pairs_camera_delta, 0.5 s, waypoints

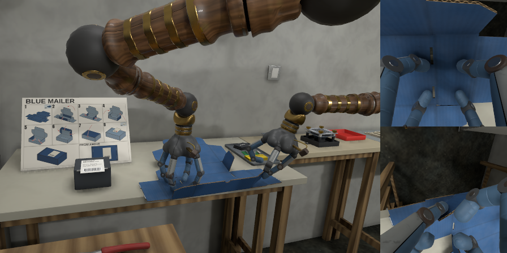R 274 175 1016, -40 89 20, -84 -44 31, 17, tips 0 -2 180, 34 0 132, 0 34 132, -34 0 133. L -39 198 998, -8 97 23, -40 18 -90, 70, tips 0 45 179, 46 0 179, 0 -45 179, -44 0 179. Base. Camera 457, 5 -97 -24

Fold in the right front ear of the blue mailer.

R: position x=-69 y=-16 z=-7 rotation rx=-1.8 ry=-15.3 rz=-2.6 grip=-2 thumb thumb_x=+0 thumb_y=+3 thumb_z=-2 index index_x=+0 index_y=+0 index_z=+0 middle middle_x=+0 middle_y=+0 middle_z=+0 ring ring_x=+0 ring_y=+0 ring_z=+0 | L: position x=-1 y=+5 z=+0 rotation rx=-0.6 ry=-0.3 rz=+0.5 grip=+5 thumb thumb_x=+0 thumb_y=+0 thumb_z=+0 index index_x=+3 index_y=+0 index_z=+2 middle middle_x=-2 middle_y=-4 middle_z=+2 ring ring_x=+0 ring_y=+0 ring_z=+0 | base forward=+0 left=+0 turn_left=+0.0
